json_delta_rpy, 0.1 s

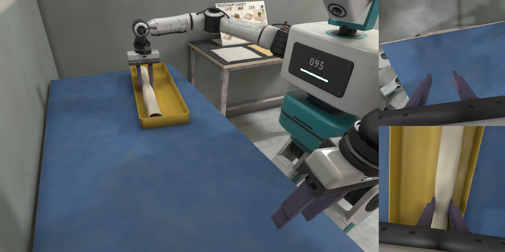R 502 -558 22, 0 0 -100, 99 -13 0, 33. L 444 296 132, 17 -26 -95, 98 -1 17, 57. Base. Camera 726 496 507, -32 -78 -54, -93 38 0

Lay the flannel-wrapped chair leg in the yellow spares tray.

{"right": {"position": {"x": 0.3, "y": 0.6, "z": -1.2}, "grip": 0.39}}
